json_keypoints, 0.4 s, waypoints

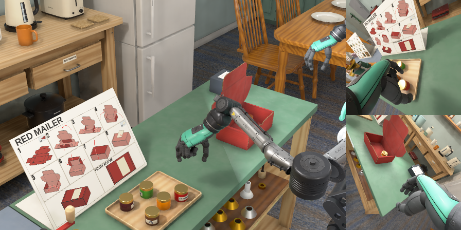R 384 -358 1016, -1 0 -100, 86 50 0, 31, tips 15 24 125, 21 70 125, 4 70 125, -12 70 121, -27 72 109. L 527 412 944, -1 0 -100, -82 -57 1, 42, tips 15 -8 124, 15 -86 125, 6 -43 74, -10 -40 66, -22 -39 60. Base. Camera -76 1454 1805, 47 -72 -50, -83 -55 1
{"right": {"points": [384.4, -358.6, 1135.9, 361.6, -371.2, 1016.0, 405.9, -345.5, 1015.8], "thumb": [15.4, 23.6, 124.7], "index": [21.1, 69.7, 125.3], "middle": [3.5, 70.0, 125.0], "ring": [-12.0, 70.2, 121.3], "little": [-27.0, 72.3, 109.2]}, "left": {"points": [528.1, 411.9, 1064.0, 501.2, 394.4, 944.3, 551.9, 429.6, 943.7], "thumb": [14.8, -7.9, 124.4], "index": [15.0, -85.8, 125.2], "middle": [6.2, -43.4, 74.1], "ring": [-9.9, -40.3, 66.0], "little": [-21.6, -38.6, 59.5]}, "base": [0.0, 0.0, 0.000]}

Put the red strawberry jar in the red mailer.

{"right": {"points": [384.6, -358.7, 1135.9, 361.8, -371.3, 1016.0, 405.9, -345.6, 1015.8], "thumb": [15.3, 23.7, 124.7], "ring": [-12.0, 69.7, 121.2], "little": [-27.1, 72.2, 109.1]}, "left": {"points": [527.9, 473.8, 1036.6, 502.1, 455.3, 916.8, 551.2, 493.0, 916.4], "thumb": [14.9, -7.7, 124.4], "index": [15.0, -86.0, 125.1], "middle": [6.2, -43.5, 73.8], "ring": [-10.0, -40.3, 65.1], "little": [-20.9, -38.8, 58.9]}}
